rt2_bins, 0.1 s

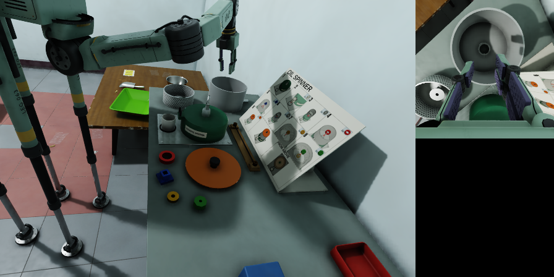R 705 346 185, 19 13 -97, 92 -36 14, 36. Base. Camera 679 -647 505, 1 80 -59, 98 12 17

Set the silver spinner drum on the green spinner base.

0 123 127 126 124 131 141 178 128 128 128
